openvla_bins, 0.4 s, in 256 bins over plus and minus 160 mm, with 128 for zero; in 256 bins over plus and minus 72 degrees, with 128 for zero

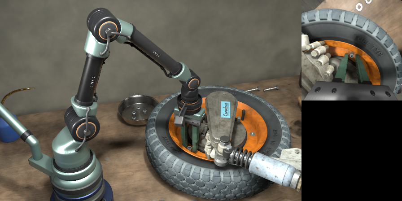R 116 133 1308, 6 81 58, -88 -24 42, 22. Camera 971, -6 -81 -58

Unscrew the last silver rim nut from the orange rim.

128 128 127 131 169 157 61
